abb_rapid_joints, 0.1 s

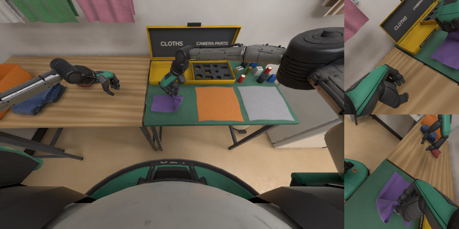R joints 88 19 -108 75 104 -53 -37, 488 -1 90, -2 -28 -96, 4 96 -28, 0, tips 16 31 124, 20 46 124, 3 44 124, -13 47 121, -28 49 110. L joints 34 71 -45 112 55 -51 25, 483 290 128, 0 1 -100, -97 26 1, 27, tips 15 -26 124, 21 -67 126, 4 -67 125, -13 -68 122, -27 -70 109. Torso joints 328. Base. Head 0 57. Camera 90 0 567, 50 0 -87, 0 -100 0
T_ROB_R: MoveAbsJ [87.9,19.2,-107.5,75.3,103.6,-52.9,-36.9], vmax, fine, tool0;
T_ROB_R: g_MoveTo 0.0;
T_ROB_R: Set_thumb [16.2,30.9,123.6];
T_ROB_R: Set_index [20.0,45.5,123.8];
T_ROB_R: Set_middle [3.2,44.2,124.3];
T_ROB_R: Set_ring [-12.9,46.7,121.5];
T_ROB_R: Set_little [-28.0,49.4,109.6];
T_ROB_L: MoveAbsJ [34.3,71.2,-45.4,111.6,55.3,-50.8,25.2], vmax, fine, tool0;
T_ROB_L: g_MoveTo 26.6;
T_ROB_L: Set_thumb [14.5,-25.7,124.3];
T_ROB_L: Set_index [20.9,-67.1,125.6];
T_ROB_L: Set_middle [4.2,-67.5,125.3];
T_ROB_L: Set_ring [-12.6,-67.6,121.7];
T_ROB_L: Set_little [-27.5,-69.8,109.5];
Set_torso [327.5];
Set_base [0.0,0.0,0.0];
Set_head [0.0,57.3];

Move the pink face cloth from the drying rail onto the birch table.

T_ROB_R: MoveAbsJ [88.1,15.9,-108.0,72.8,102.9,-54.4,-35.4], vmax, fine, tool0;
T_ROB_R: Set_thumb [18.1,56.9,113.5];
T_ROB_R: Set_index [19.3,32.2,117.1];
T_ROB_R: Set_middle [5.4,38.8,121.0];
T_ROB_L: g_MoveTo 26.4;
T_ROB_L: Set_thumb [14.4,-25.9,124.2];
T_ROB_L: Set_index [20.9,-67.0,125.6];
T_ROB_L: Set_middle [4.0,-67.5,125.2];
T_ROB_L: Set_ring [-12.5,-67.1,121.7];
T_ROB_L: Set_little [-27.5,-70.1,109.5];
Set_base [0.0,-0.1,0.0];
